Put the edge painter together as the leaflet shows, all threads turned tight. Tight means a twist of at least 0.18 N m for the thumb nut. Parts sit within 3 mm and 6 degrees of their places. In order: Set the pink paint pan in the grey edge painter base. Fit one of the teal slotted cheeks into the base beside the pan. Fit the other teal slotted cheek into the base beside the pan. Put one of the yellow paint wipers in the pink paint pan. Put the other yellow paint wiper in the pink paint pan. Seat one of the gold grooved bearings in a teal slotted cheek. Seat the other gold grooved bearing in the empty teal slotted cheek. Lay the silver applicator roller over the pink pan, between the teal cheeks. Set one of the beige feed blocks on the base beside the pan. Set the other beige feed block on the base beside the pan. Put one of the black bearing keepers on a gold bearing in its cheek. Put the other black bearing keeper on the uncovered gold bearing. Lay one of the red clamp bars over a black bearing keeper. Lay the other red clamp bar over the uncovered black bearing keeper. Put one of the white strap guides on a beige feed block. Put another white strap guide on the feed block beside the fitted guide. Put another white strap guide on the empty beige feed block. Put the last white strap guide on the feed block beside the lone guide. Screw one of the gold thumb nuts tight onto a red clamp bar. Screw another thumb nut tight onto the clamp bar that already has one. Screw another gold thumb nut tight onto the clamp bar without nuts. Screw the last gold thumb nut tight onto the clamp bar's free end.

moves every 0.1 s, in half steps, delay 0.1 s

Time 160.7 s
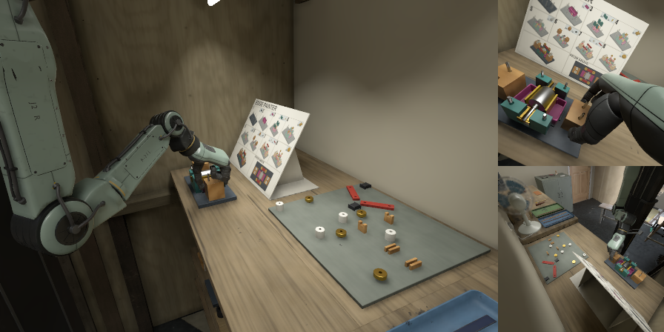C522 R464596457491597521593501537041t519514649i519597650m508553581r487550572e408566356

R500482500m500500506r500499506
R500472500t500501500r500499504
R500466500r500499502
R500472500r500499501
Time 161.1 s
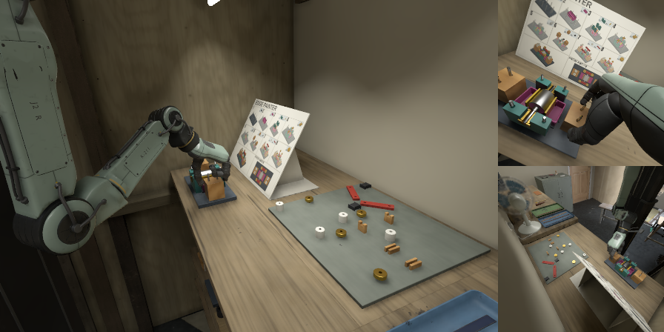C522 R464591457491597521593501537040t520515649i519597650m508552589r487549579e408566357

R500484500m500500501
R500492500
hold
hold
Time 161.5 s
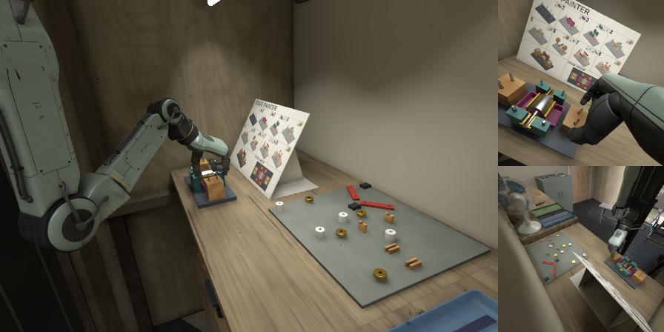C522 R464588457491597521593501537040t520515649i519597650m508552590r487548579e409566358

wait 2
R500498500e501506503
Re503514505
Re504520508
Re505526510
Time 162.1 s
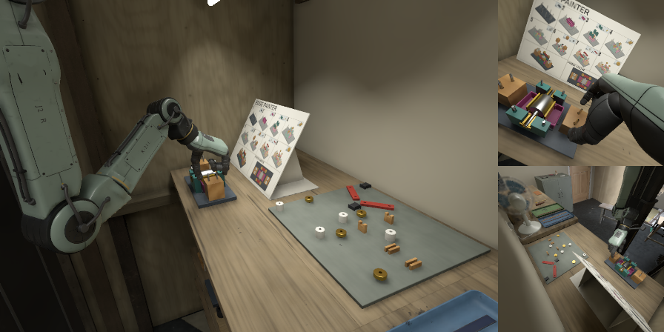C522 R464588457491597521593501537040t520515649i519597650m508552590r487548579e409568359

Re506530513
Re507534517
R500498500e508538520
Re510540522
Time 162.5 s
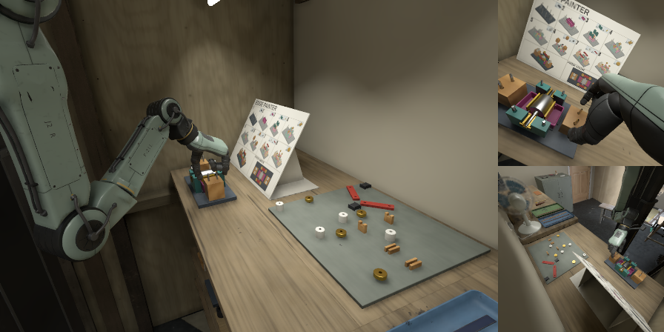C522 R464588457491597521593501537040t520515649i519597650m508552590r487548579e410574361

Re511540525
Re513540525
Re512540527
Re514540528
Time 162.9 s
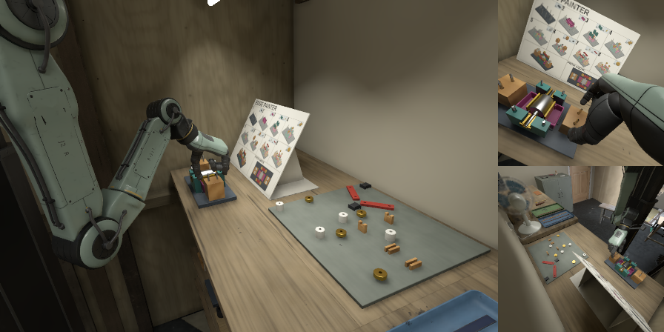C522 R464588457491597521593501537040t520515649i519597650m508552590r487548579e413585368

Re514538530
Re514536530
R500500500e513530525
Re510524522
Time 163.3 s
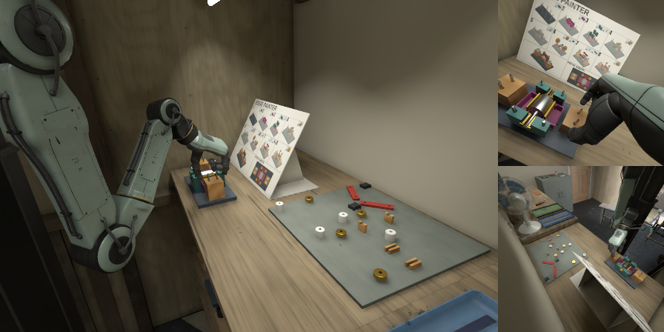C522 R464588457491597521593501537040t520515649i519597650m508552590r487548579e416592374

R500502500e507518517
Re506514513
hold
hold
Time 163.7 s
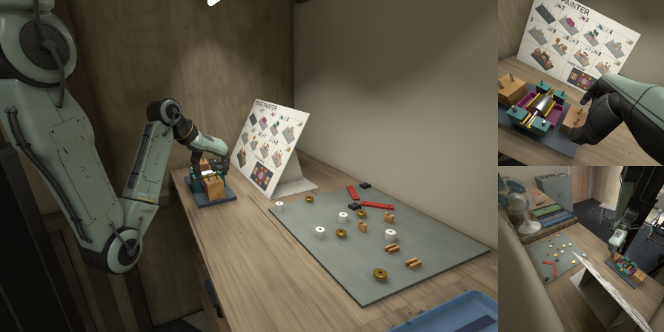C522 R464588457491597521593501537040t520515649i519597650m508552590r487548579e417595377

hold
hold
R500488500t500503500i500497500
R503472499t500507500i500493500
R513464498503498499500t500510500i500495500
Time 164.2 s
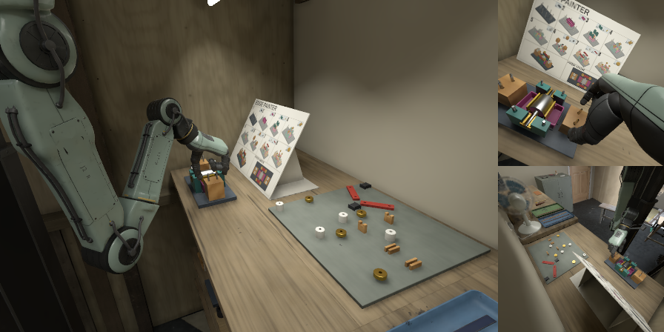C522 R464586457491597521593501537038t520517649i519595650m508552590r487548579e419595379

R528464497505498497500t500504500i500495500
R559474492507496492500t500503500i500495500
R589486485506492487500i500497500
R602500476502488488500t500509499i501491499m500500498r500500498
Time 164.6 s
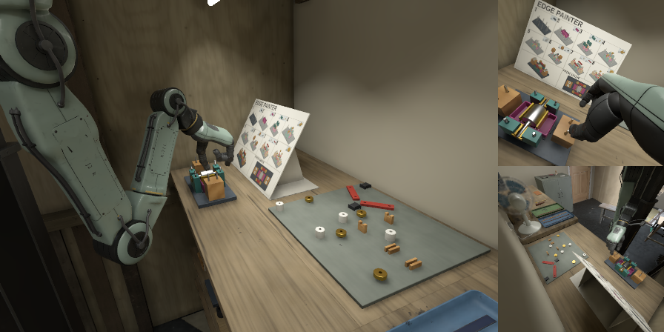C522 R474580456494597524592495540028t520523649i520588650m508552590r487548579e423594381

R604506471497486489500t500501500i500499500m499500500r500500501
R606510465493484489500t499500500r500500501
R606512459489482488500m500500501
R607512455487478487500t500499500
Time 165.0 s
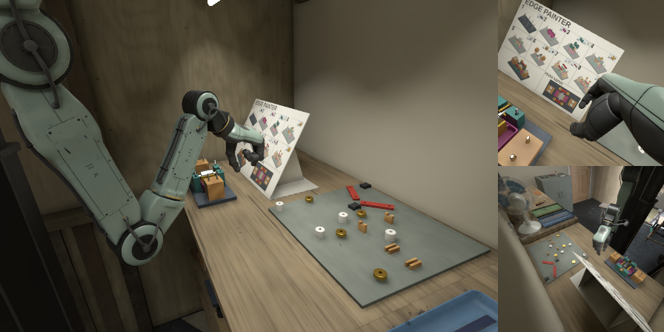C522 R494581450498598522587491549023t519526649i520586650m508552589r487548580e430593381

R604514452487476487500
R603514449486474485500
R601514448484470484500
R602512451483466482500
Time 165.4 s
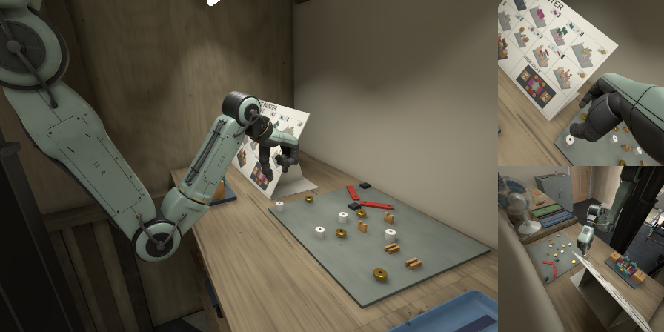C522 R520584438505599510573489568025t519526649i520587650m508552589r487548580e445589380

R603512455481464479500
R603514466483460475500
R602514476483456474500
R599514494484454472500
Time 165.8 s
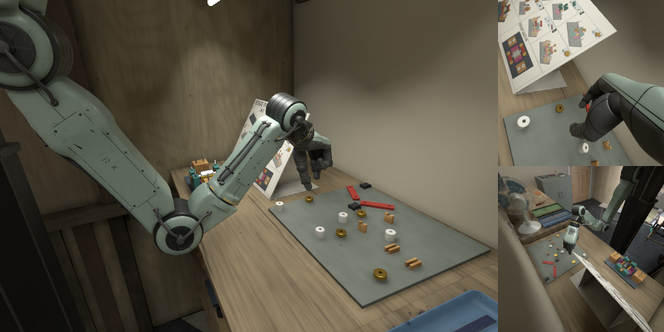C522 R544587429519598501547490588025t519525649i520587650m508552589r487548580e459583379

R594514516486452470500
R588516539488450471500
R583516554490450472500
R572516563493456477500
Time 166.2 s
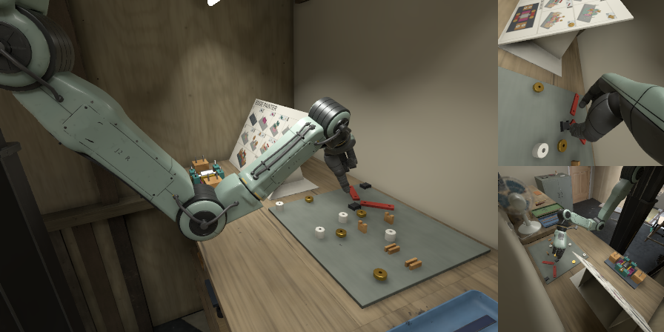C522 R566590433539592502509494599025t519525649i520587650m508552589r487548580e473574382

R558516567495462482500
R550514567497466484500
R540512559500470487500
R533514553501474492500
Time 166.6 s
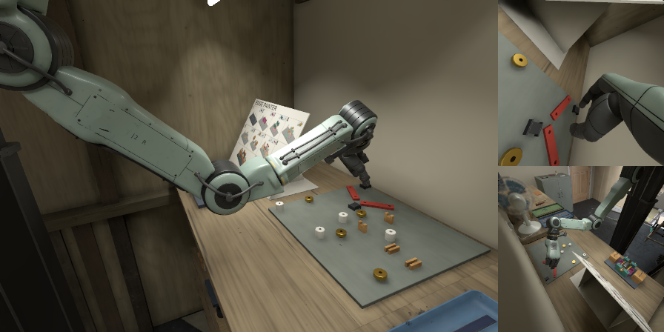C522 R578593446548587509483499599025t519525649i520587650m508552589r487548580e482565387

R530516550500476494500
R525518546502480494500
R519522540502484494500
R514524530501488496500
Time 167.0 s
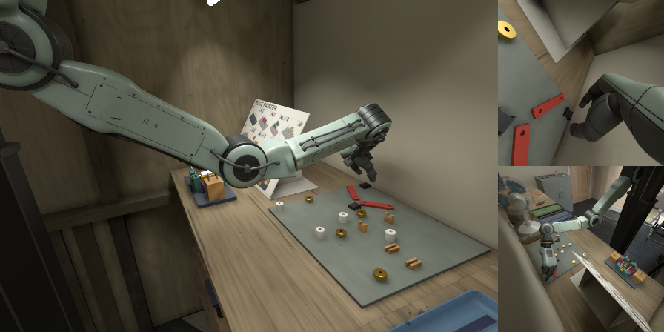C522 R586597458550585519464500593025t519525649i520587650m508552589r487548580e493551392

R507522517
R499518508500498500500
hold
hold
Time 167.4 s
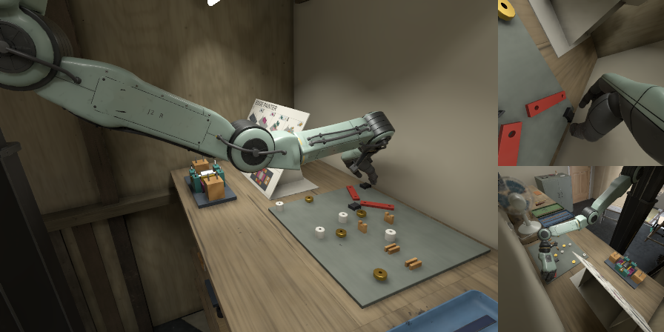C522 R588602461550584522460500592025t519525649i520587650m508552589r487548580e495547394

hold
hold
hold
R501512498t500503500i500497500
R501524498t500505500i500495500
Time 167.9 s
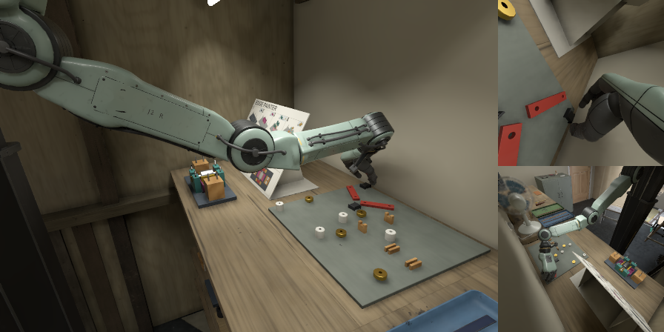C522 R588603461550584522460500592024t519526649i520586650m508552589r487548580e495547394

R501524498t500505500i500494500
R501518498t500504500i500494500
R500510500t500504500i501494500
Rt500504500i501494500
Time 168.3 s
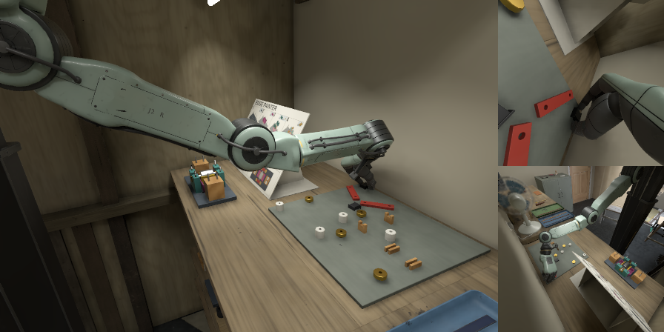C522 R588606461550584522460500592016t520531649i520580650m508552589r487548580e495546394

Rt500504500i501493500
Rt500504500i501493500
Rt500504500i501492499
Rt500504500i501492499
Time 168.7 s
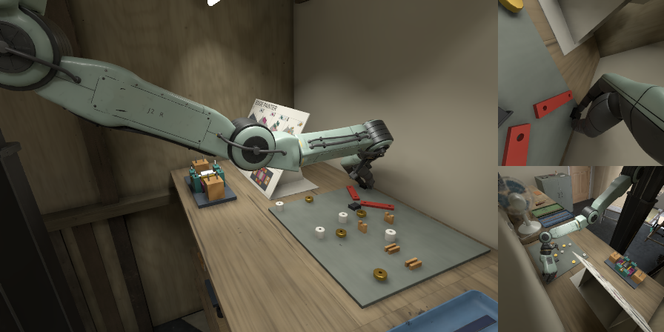C522 R588606461550584522460500592009t520536649i521575651m508552589r487548580e495546394

Rt500504500i501492499
Rt500502499i501495499
Rt500507498i501492497m500500498r500500498
Rt501511497i502488496m500500496r500500496
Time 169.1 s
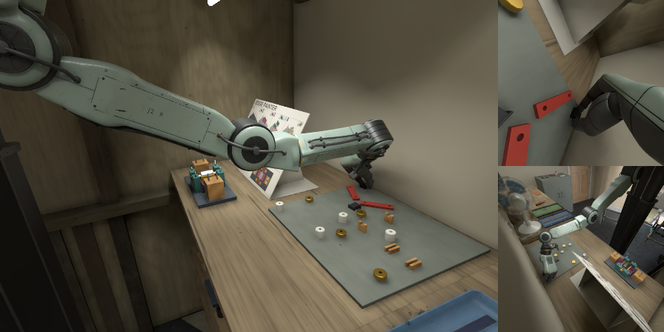C522 R588606461550584522460500592005t520537649i521571651m508552589r487548579e495546394

Rt501512497i502488496
Rt501512497i502487496m500500496r500500496
Rm500500496r500500497
Rm500500496r500500497
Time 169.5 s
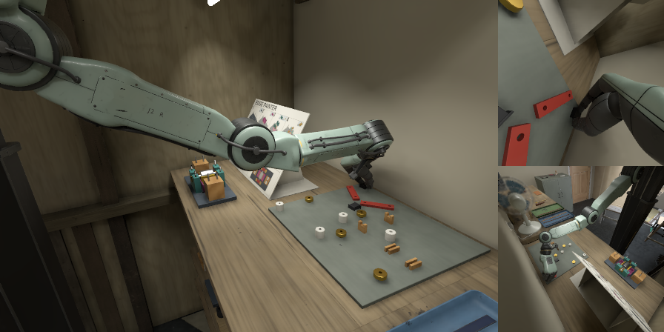C522 R588606461550584522460500592004t520538649i521571650m508552585r487548575e495546394

Rm500500496r500501497
hold
Rm500500496r500501497
hold
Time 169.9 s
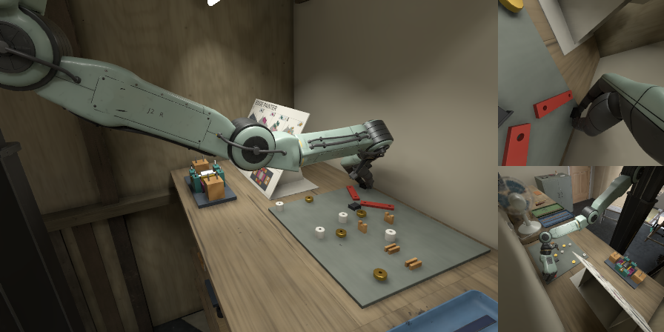C522 R588606461550584522460500592004t519538649i521571650m508552579r487549571e495546394

R499500497m500501497r500501497
R499496497
R500494500t502510497i502489497m500501498r500501498
R500492500t501506498i501493498r500502499
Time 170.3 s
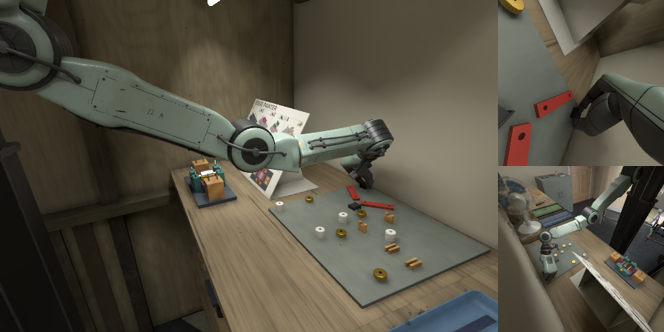C522 R588606460550584522460500592005t519538649i521571650m508553577r487550568e495547394

R500494500t501505499i501494499m500500501r500501501
Ri501494498m500500503r500500502
Rr500499502
Rm500500502r500499502
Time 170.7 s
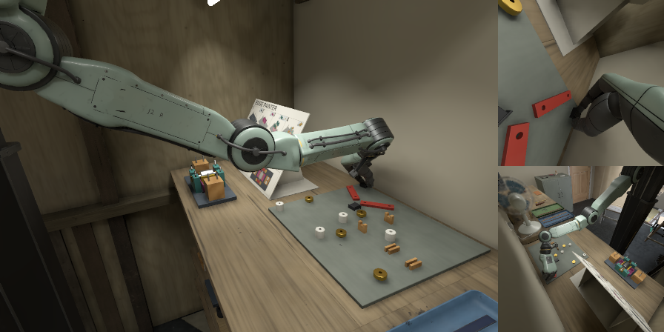C522 R588605460550584522460500592006t520537649i522571650m508554578r487551569e495547394

R500496500t501505499i501496499
R500486500t500502500i500499500m500500499r500500499
R500478500t500499500i500501500r500501499
R500476500
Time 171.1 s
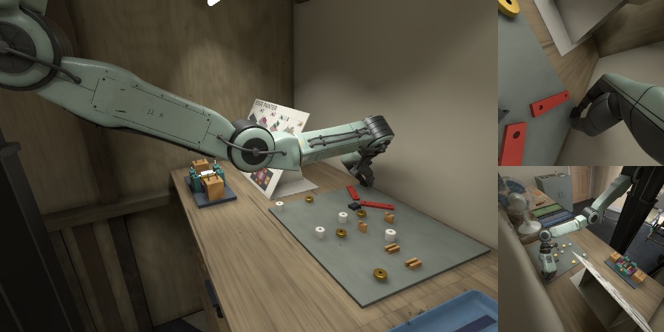C522 R588602460550584522460500592007t520536649i522572651m508554578r487551569e495547394

R500480500t500499500i500501500
R500494500t500499500
R500508500t500497500i499503500
R500510500t500494500i499508500m500500502r500499503
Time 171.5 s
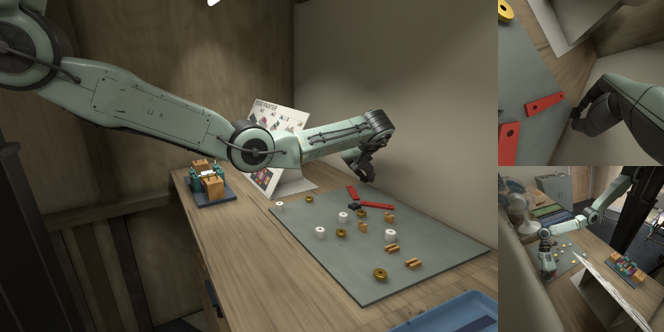C522 R588601460550584521460500592010t520535649i521573651m508554578r487551569e495547394

R500504500501498498500t500492499i498510499r500498506
Rt500490499i499511499m500497506r500499506
R500500500500500500500t500494500m500499505r500499506
Rt500498500r500499504
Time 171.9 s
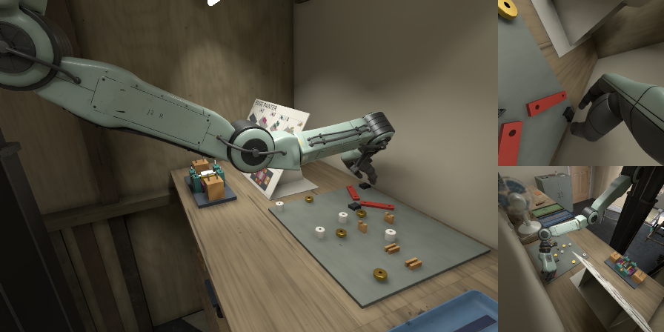C522 R588601461550584522459500591025t519525648i520585650m508552583r487550576e495547394

Rm499501506r500499503
hold
Rt500501500m500500503
R498502499t500502500m500500502r500500501
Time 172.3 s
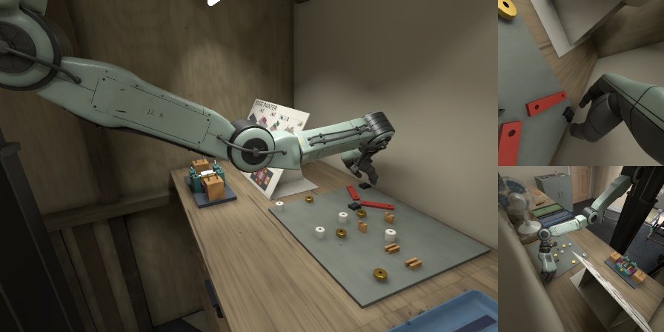C522 R588601461550584522460500591025t520525648i520587650m508552588r487549579e495547394

R496512499500504500500t500505500i500496500
R494522498500508500500
R496524499500506500500t500504500
R498522499t500503500i500496500
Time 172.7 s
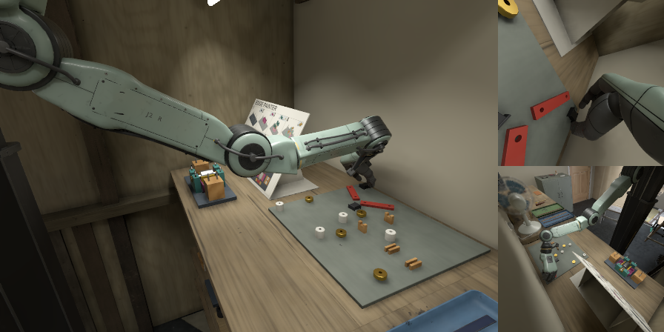C522 R587605460551584520463500593019t520530648i520584650m508552590r487549580e493550393

R500512500t500503500
Rt500503500i500496500
Rt500504500i500496500
Rt500504500i500495500
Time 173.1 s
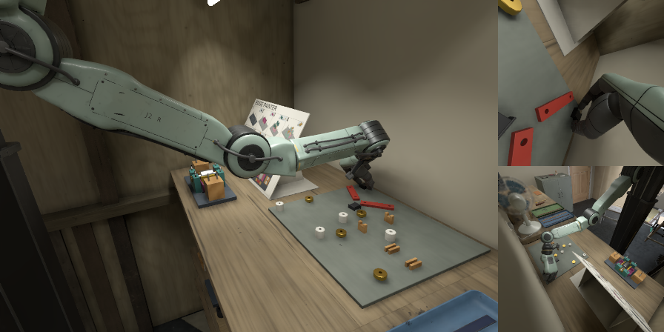C522 R587606460551584520463500593014t519533649i520581650m508552590r487549580e493550393

Rt500504500i501495500
Rt500503500i501494500
Rt500503500i501494500
Rt500503500i501493499
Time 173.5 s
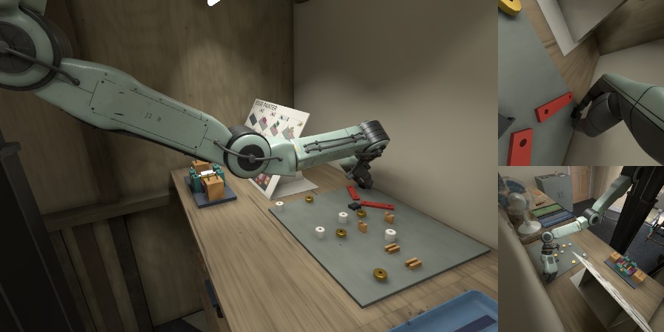C522 R587606460551584520463500593008t520538649i520578651m508552590r487549580e493550393

Rt500504500i501492499
Ri501493499
Rt500501499i501497499
Rt500505498i501493498m500500498r500500498
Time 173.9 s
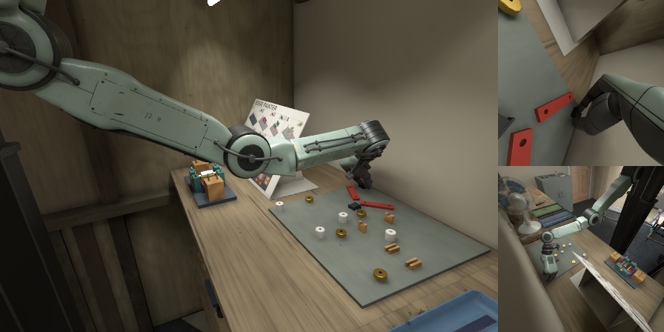C522 R587606460551584520463500593005t520539649i521574651m508552590r487549580e493550393

Rt501510497i502489497m500499496r500500496
Rt501511497i502488496
Rm500500496r500500496
Rm500500496r500500497
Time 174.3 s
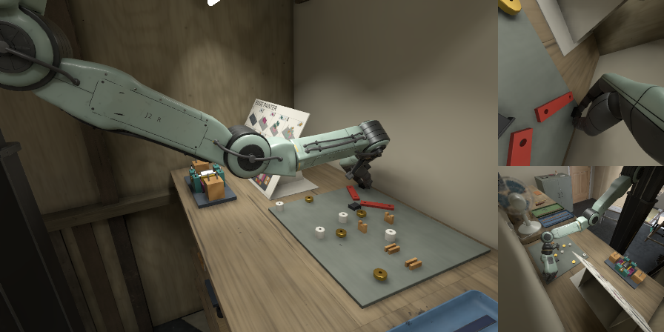C522 R587606460551584520463500593003t520540648i521573650m508551586r487549576e493550393

Ri502489497m500500496r500500497
R501502498m500500496r500501497
R501492498
R497480497m500500496r500501497
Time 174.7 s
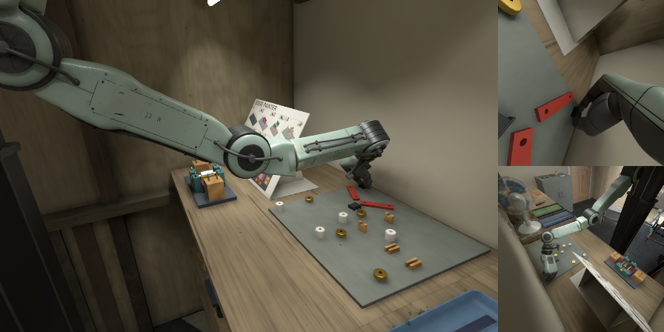C522 R587606460551584520463500593003t520540648i521573650m508552581r487550572e493550393

R485468489t501507498i501492498r500501497
R469464478t501504499i500495499m500501497
R456474467t501505499i500494499
R447484462t501507499i501493498r500501500
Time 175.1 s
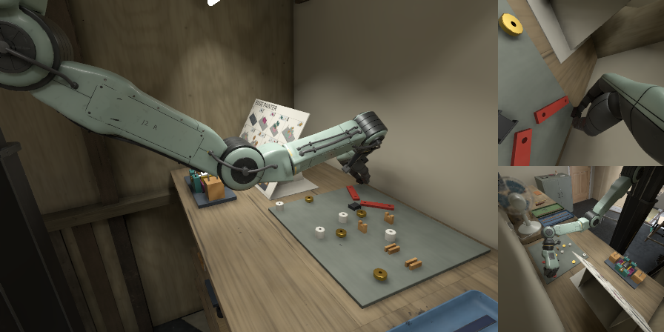C522 R581599456551584520463500593004t520540648i521573651m508553577r487551569e486559390

R440492458502500501500t501508498i501491497m500501499r500501499
R432498451t501510497i501490497
R425502444t502512497i502489497
R427510445
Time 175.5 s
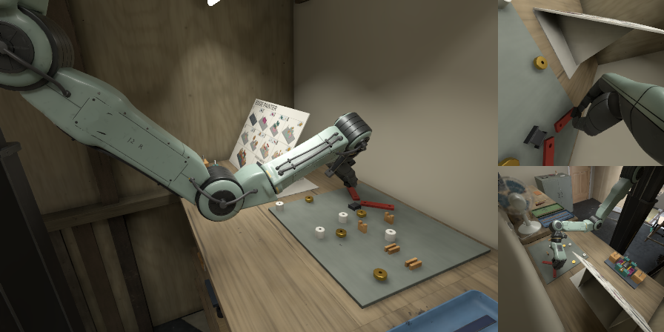C522 R566598445551583521463499593004t520540648i521573650m508554576r487551568e474573383

R434520449
R450528465502498501500t501511497
R469534478
R487532489499500502500t501509497i501490497m500500499
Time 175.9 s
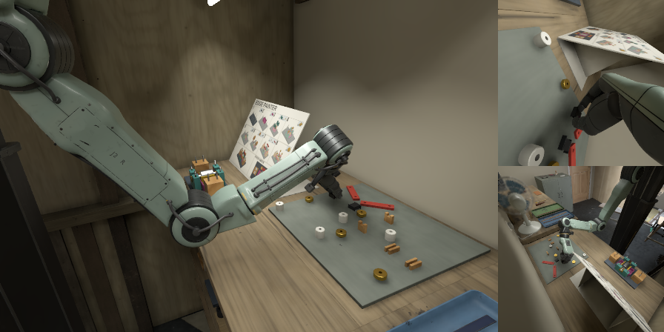C522 R555603437551583522463498593004t520540649i522573650m508554576r487551568e463582378

R495522496t500505498i500494498
R498512499t500504499i500495499m500500501r500500501
Rt501505499m500500503r500499502
hold
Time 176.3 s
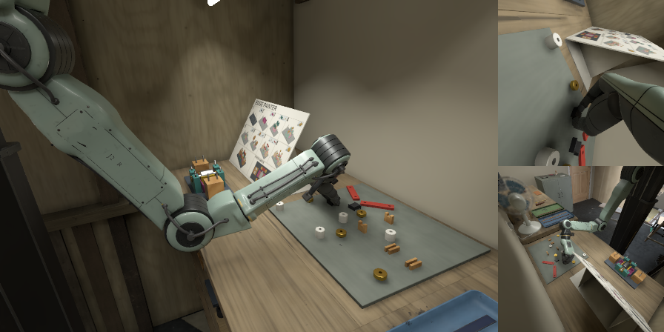C522 R554606436551583522463499593005t520539649i521573651m508554577r487551569e461583377

Rm500499502
Rt501504499i501496499
Rt500501500i500498500m500500499
R500502500t500499500i500501500
hold
Rt500499500i500501500
Rt500499500i500501500
R502498501t500497500i499503500
R502490501t500494500i499508500m500500502r500499502
